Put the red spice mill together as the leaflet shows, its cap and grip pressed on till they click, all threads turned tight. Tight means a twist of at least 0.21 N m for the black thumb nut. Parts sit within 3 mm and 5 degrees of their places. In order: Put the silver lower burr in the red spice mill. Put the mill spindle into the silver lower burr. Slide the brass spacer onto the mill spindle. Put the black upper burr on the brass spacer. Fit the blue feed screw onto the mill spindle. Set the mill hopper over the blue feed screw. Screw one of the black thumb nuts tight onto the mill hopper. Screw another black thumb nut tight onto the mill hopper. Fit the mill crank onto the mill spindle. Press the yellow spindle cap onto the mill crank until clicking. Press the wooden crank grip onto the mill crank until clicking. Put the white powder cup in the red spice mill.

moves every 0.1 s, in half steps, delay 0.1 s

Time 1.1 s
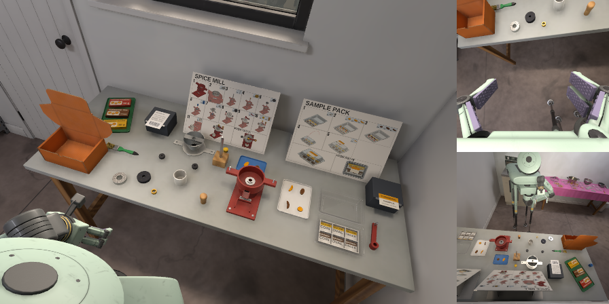C548 R419684338498587549593519470120e358690279

hold
R500494500
R500480500e500480500
R500464500e500462500
R500452500e500452500
R500452500e501452502
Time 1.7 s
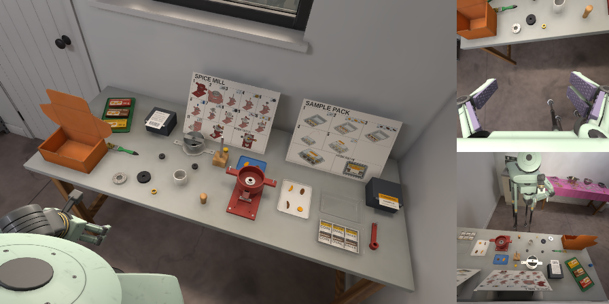C548 R419677338498587549594519470120e358683279

R500458500e500458500
R500474500e499472498
hold
hold
hold
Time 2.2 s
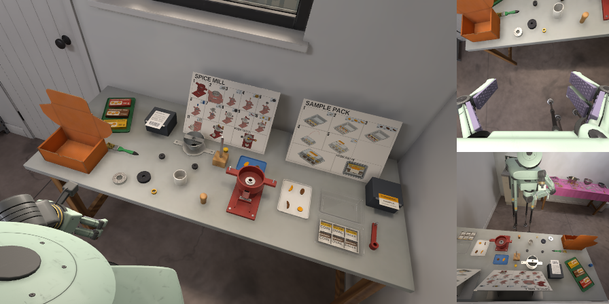C548 R419672338498587549594519470120e358677279

hold
hold
R497508520499490498460e505488479
R495518541500480496460e513472461
R493528560499470494460e521452446
R494532569500464491462e522444465
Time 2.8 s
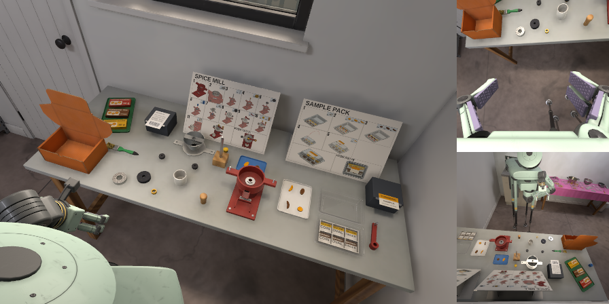C548 R418674344495587548596517479113e360671273

R490536575500462491500e518446495
R489538578500462491500e512450519
R490536575501462493500e506458542
R492536574501462493500e504464554
R491536577500462491500
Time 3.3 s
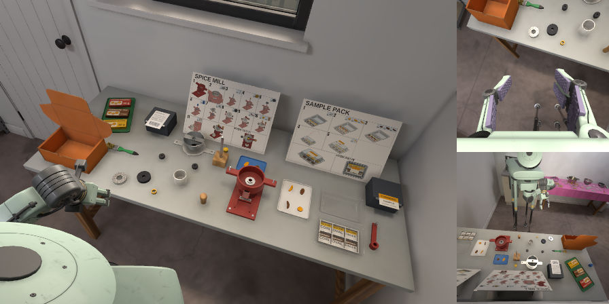C548 R415683363485589543599510512078e363658279

R490538580500462491500e503478573
R490542580497462490500e500490586
R491546582497462490500e498504594
R489548583494464489500e503506591
R488554588493466488500e502526598
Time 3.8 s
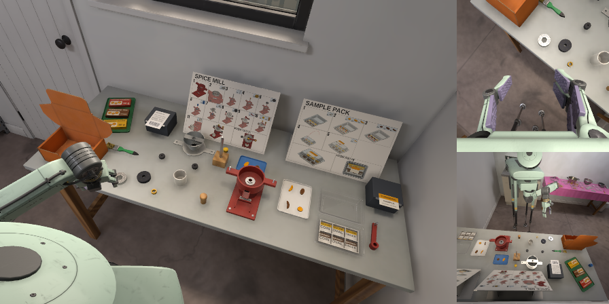C548 R413694384480592534589503545078e364656301

R488558588491468487500e503540600
R487566591488470486500
R486568589485476485500
R486572589482480483500
R487576586481482481500e523540581
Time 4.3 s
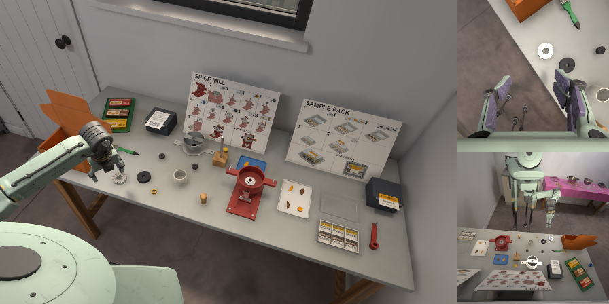C548 R409710406485597518575499566078e366666326

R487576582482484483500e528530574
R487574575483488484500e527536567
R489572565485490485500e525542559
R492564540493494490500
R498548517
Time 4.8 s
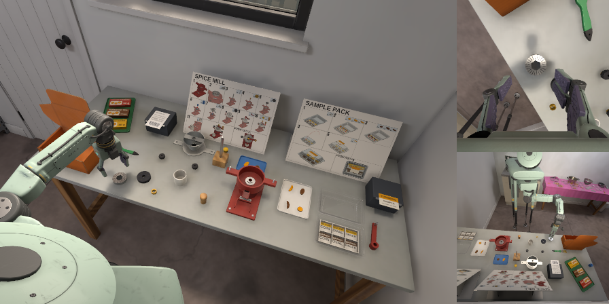C548 R406730425499600500567500575078e373676342

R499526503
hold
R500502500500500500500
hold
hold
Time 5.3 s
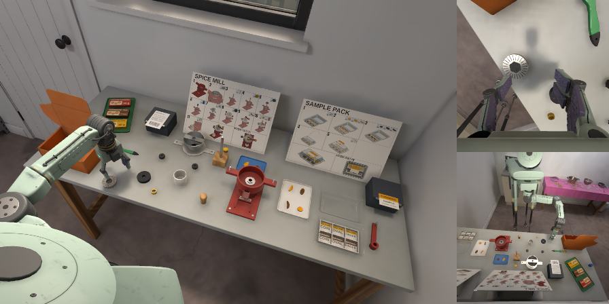C548 R405734426500600500567500575078e372678342

hold
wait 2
R484502491
R466504482500498500500
R449510473
R446518470e475508461
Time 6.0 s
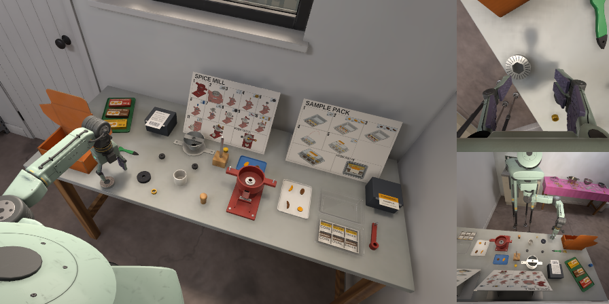C548 R399735423500600500566500575078e369679338

R461538478e481514474
R484550491e490522490
R499548498e496520497
R500534500
R499518498
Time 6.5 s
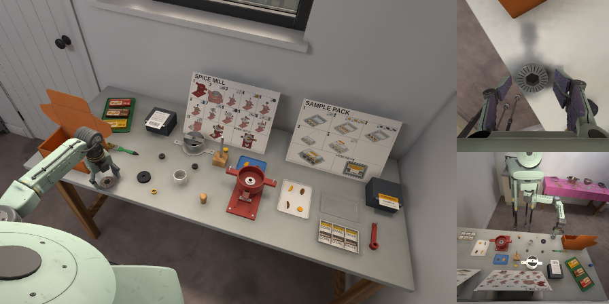C548 R394745420500600500566500575078e366682334

hold
hold
R500500500500500500469
hold
hold
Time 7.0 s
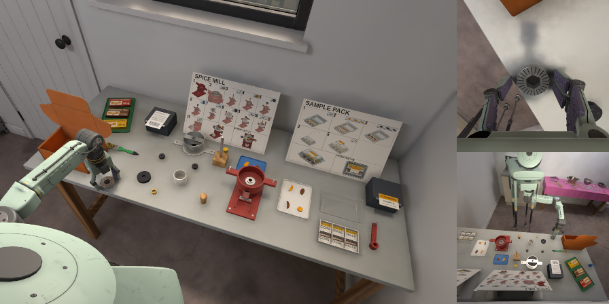C548 R394746420500600500566500575070e366684334

hold
hold
hold
hold
hold
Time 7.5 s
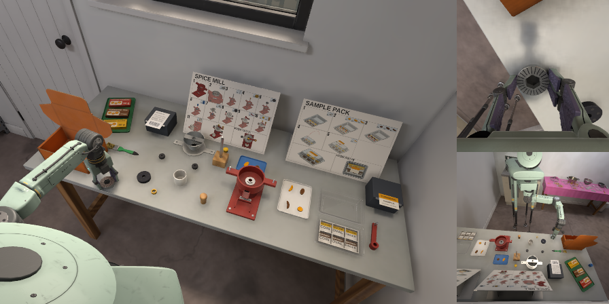C548 R394746420500600500566500575057e366684334

R502476499
R508454498
R535438493500502500500
R565436486e511462508
R591446479500504500500e514462513
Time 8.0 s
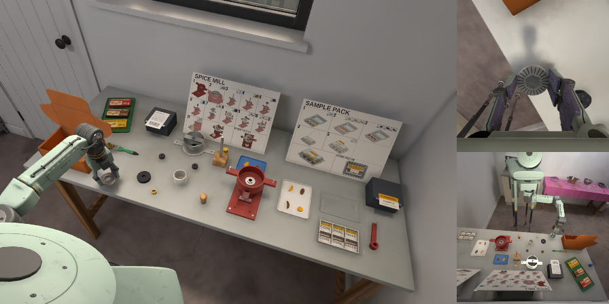C548 R399737419500600500566500575057e367681334

R604458474500504500500e517470518
R606468473499504498500e520478525
R607470475499504498500e525478530
R609468474499506498500e529476534
R609468474500506500500e534476539
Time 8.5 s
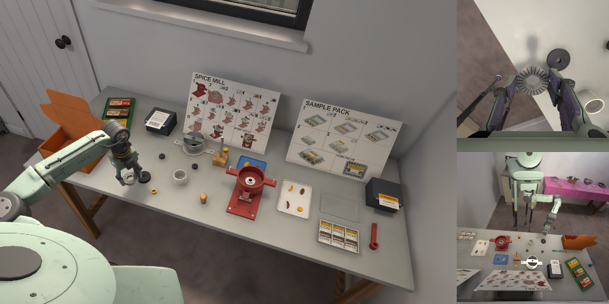C548 R426727413500600500569500572057e371672339

R609468474500504500500e538476541
R609468474499504498500e543476543
R610466473499506498500e548476544
R609466474e553474544
R609468474500504500500e558474546
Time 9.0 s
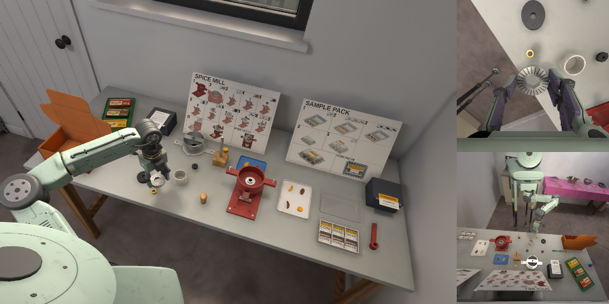C548 R457718405500600500573500569057e385665352

R609468474500506500500e565472545
R607468475e568476543
R607468475499504498500e572476541
R606470478499504498500e574496547
R603472481502504499500e578510549
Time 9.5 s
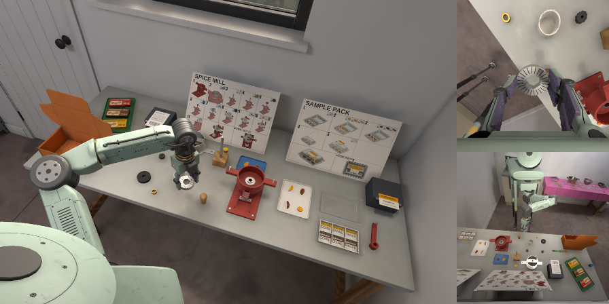C548 R486710399499600500575501566057e403659364

R606476487502506499500e587506544
R606480491e593492534
R604484499500504500500e595492529
R600488508e594494523
R595494517501502497500e592498519
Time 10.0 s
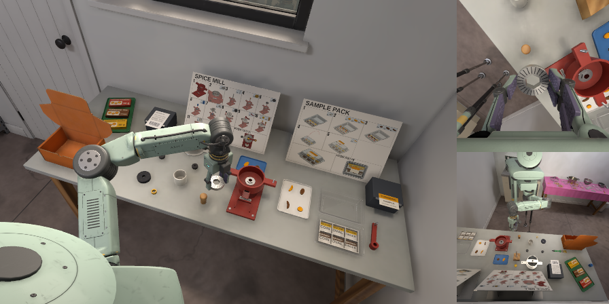C548 R513705398499600500578501563057e428659374

R594500523501502497500e592504515
R591506531502502499500e592510512
R588510537502502499500e594514507
R583512542502502499500e594514502
R579512542502502499500e591516497
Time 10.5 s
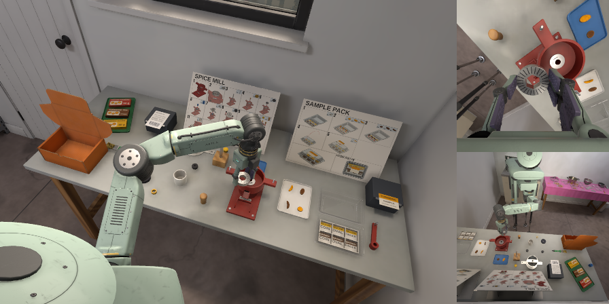C548 R536707406499600499579501562057e453661376

R563510534502502499500e576514494
R547508525e557512492
R525502516
hold
R499498503
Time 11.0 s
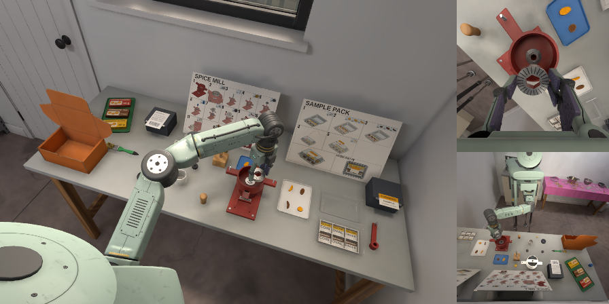C548 R547709412499600500579501561057e466664375

hold
hold
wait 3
R489508513
R482518525
R478530532
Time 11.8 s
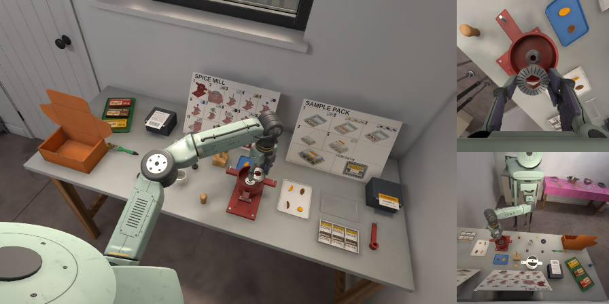C548 R545710413499600500579500561057e465665376

R482538525
R489548513
R496552505e486520507
R500544500e491514505
R500530500
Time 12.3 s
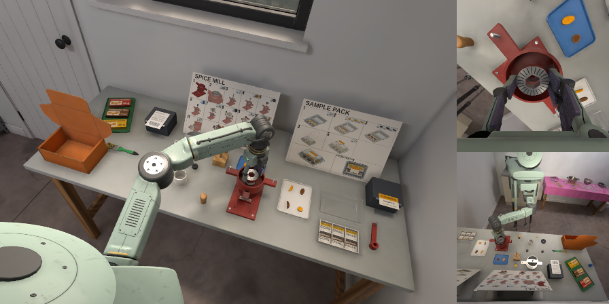C548 R542722418500600500579500561057e462670378

R500520500
R500516500
R500510500
hold
hold
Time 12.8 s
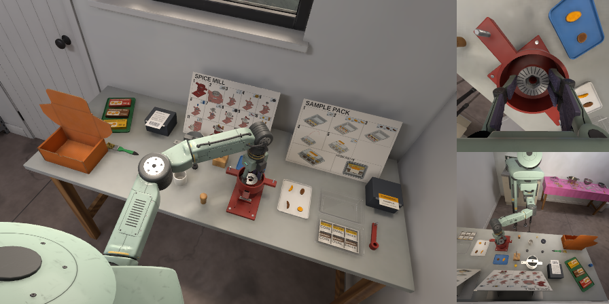C548 R542726418500600500579500561057e461672379

R500504500500502500510
R500504500500502500506
hold
hold
hold
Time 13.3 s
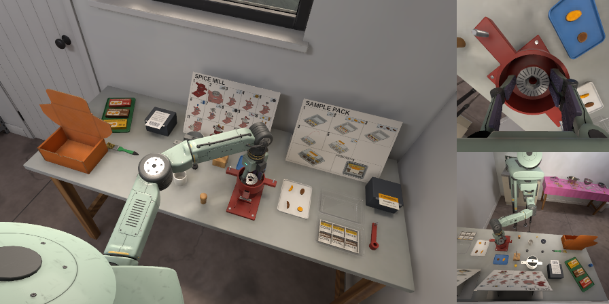C548 R542727418500600500580500560063e461673379

hold
R500476500
R500452500
R504434507505502502500e516464487
R507434517512508505479e525458482
R510448531519514510500
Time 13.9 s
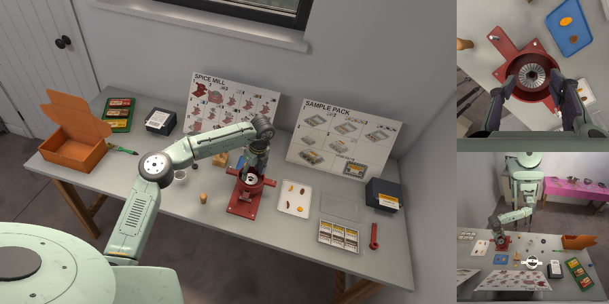C548 R543717419499600503580499559063e463669378

R514464543525518514500
R515478549529520516500
R512480548531522515500
R500484543531522515500
R489488540532524513500
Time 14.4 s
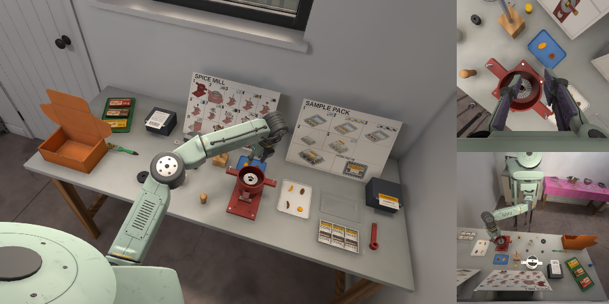C548 R545708431488595529591498542042e473662373

R475496534530524509500
R464502530529526507500e431496516
R455508526529526507500e417516523
R450510522530526505500e409516521
R442512519529528503500e400514517
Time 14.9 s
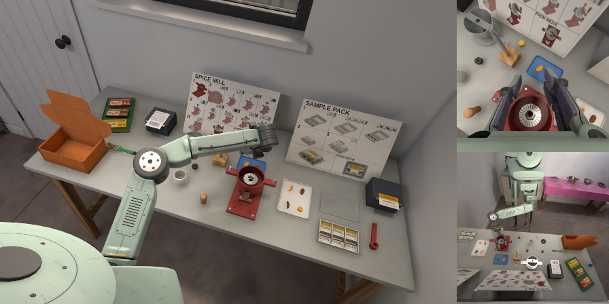C548 R536709438491583555598497520042e455662377

R439514517526526502500e397522511
R433518515526528502500e392524505
R432520513526528502500
R430518512526528502500
R431518511524526503500
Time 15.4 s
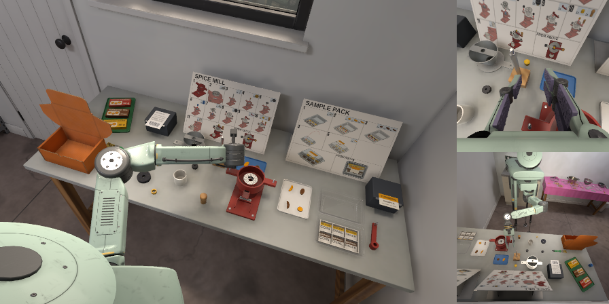C548 R519713442507567574600497494042e427667376

R439518509522524502500
R454514506516518501500
R475508504509510500500
R492504502503504501500
hold
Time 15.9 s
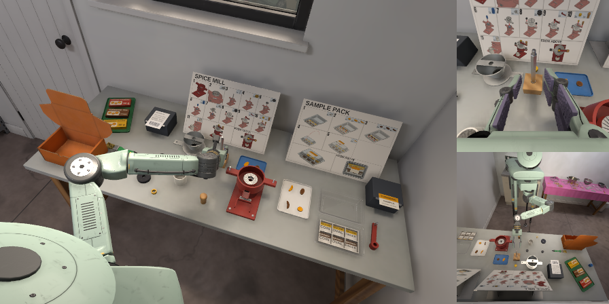C548 R509715443517557580598500480042e412669372

R500500500
hold
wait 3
R503514519500508500500
R504528538500516500500e492518502
R507538551500512500500
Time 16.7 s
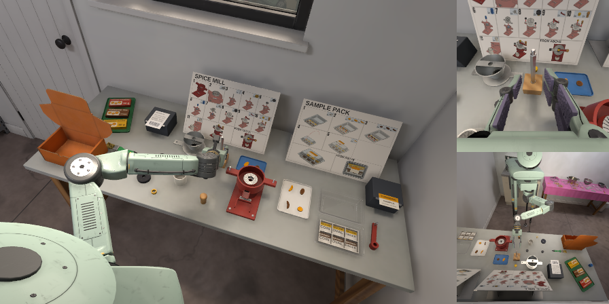C548 R509717446519557580597500476042e411671373

R513536550500506500500
R514532543
R509522529
R504512516
hold
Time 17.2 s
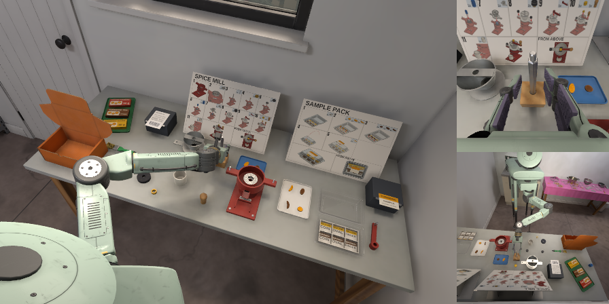C548 R512725456523558579596500472042e415676375

hold
R500500500502500499460
R500500500502500499460
R500500500500500500460
R500500500500500500462
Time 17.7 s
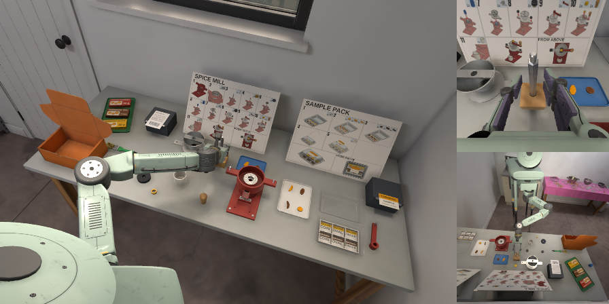C548 R512725456523557579596500472034e415677375

hold
hold
hold
hold
hold
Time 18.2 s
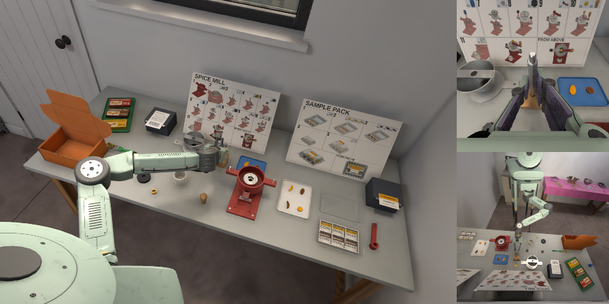C548 R512725456523557579596500472012e415677375

hold
R500480500
R500458500
R500434500
R501422497
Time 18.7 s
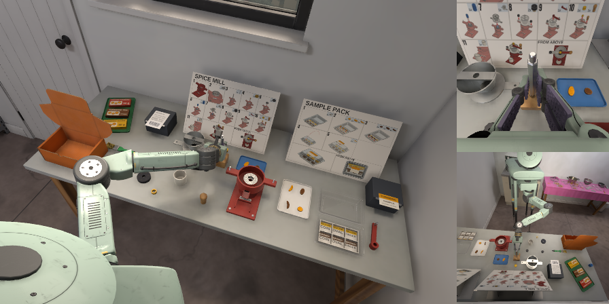C548 R512720456523557579596500472011e415673374

R511420483e505452488
R523424467e512450489
R540436447e520474499
R549444434e523494506
R554454426e532496508
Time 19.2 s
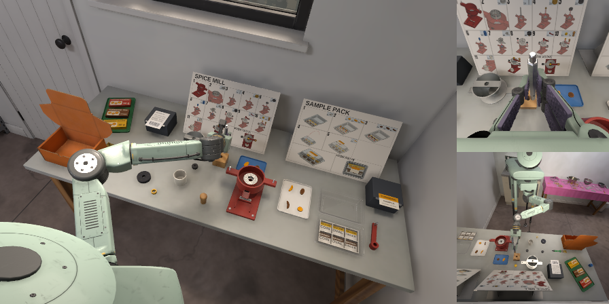C548 R518701448523557579596500472011e418664373

R554454426500500500500e536504513
R555454425e540496511
R552460427e544484506
R551468425e548494509
R548478425e550512514
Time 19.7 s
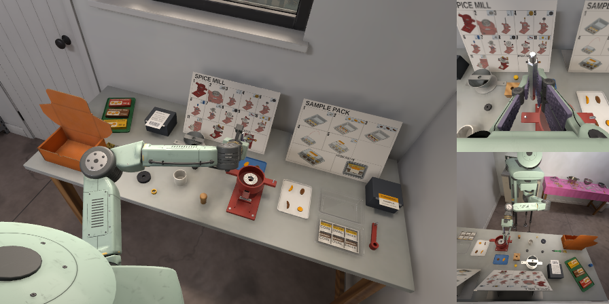C548 R531690429523557579596500472011e429663376

R541500428
R535518434501502502500
R525526448
R515522465
R507512483
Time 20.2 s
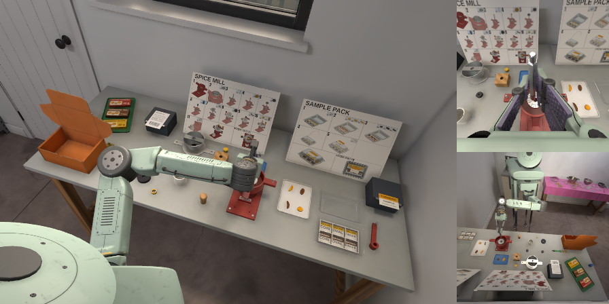C548 R540692413523557579596501471011e437664377

R502504492
hold
hold
hold
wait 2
R504510516
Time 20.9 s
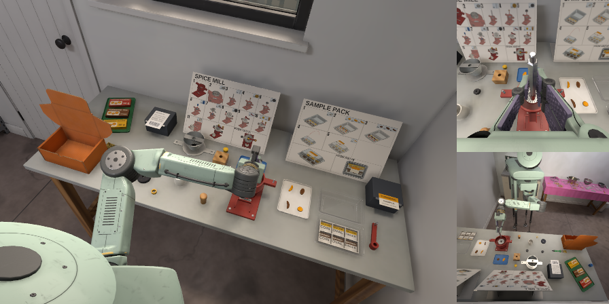C548 R541693411523557579596501471011e438665378

R508524532499498498500
R507540530
R503546519
R501540506
R500532500
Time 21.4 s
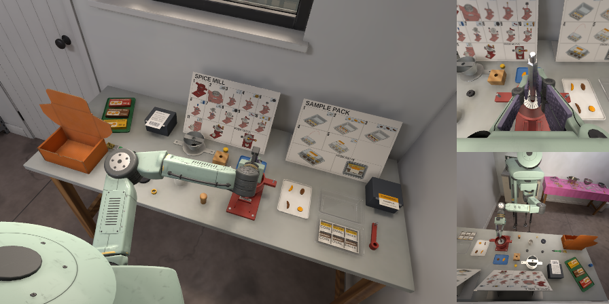C548 R542702417523557579596500472012e439670379

R499524498
R500518500
hold
R500504500
hold
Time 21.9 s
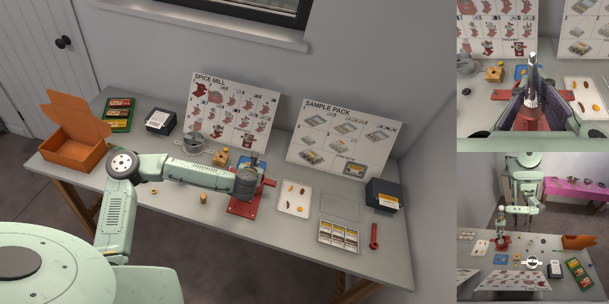C548 R542706417523557579596500472011e439672380

hold
R500510500
R500524500
R500532500e501508502
R500530500
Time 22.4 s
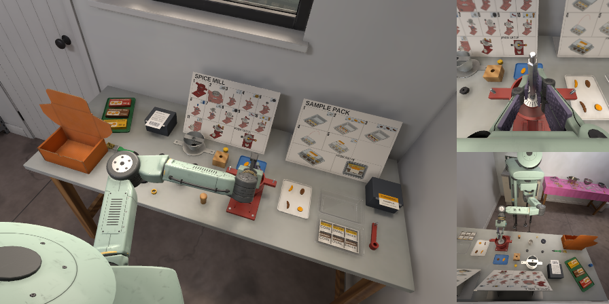C548 R542709417523557579596500472012e439673380

R499522498
R499518498
hold
R500502500
hold
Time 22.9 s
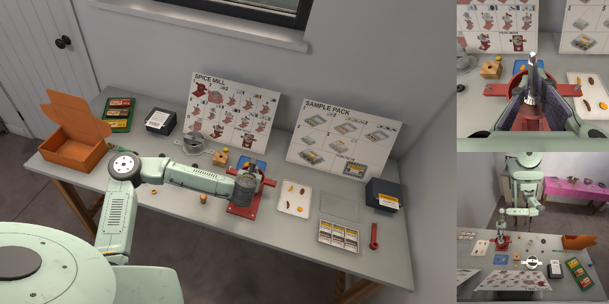C548 R542714417523557579596500472011e439675380

hold
R500500500500500500520
hold
hold
hold
hold
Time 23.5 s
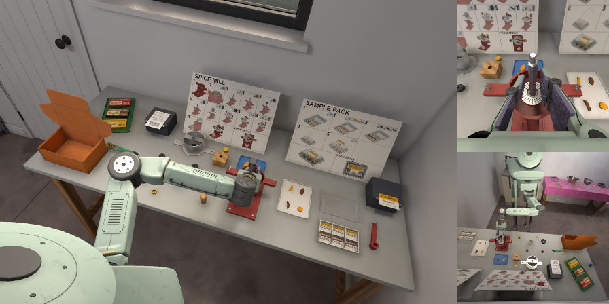C548 R542714417523557579596500472032e439675380

hold
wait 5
R493488483
R487474462
R473464444498500501500
R457468437496502502510
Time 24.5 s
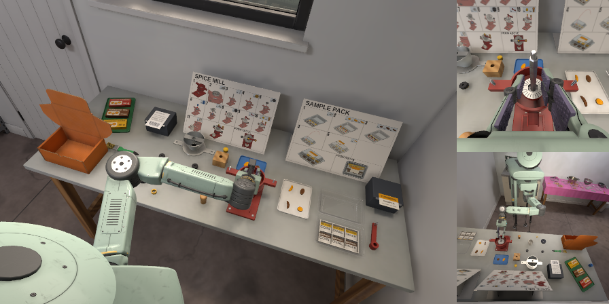C548 R539710410523557579596500472032e437673380

R432492443495502503500
R409520460490504503500
R391534478482502505500
R387534492476500506500e383520467
R389530504471498509500
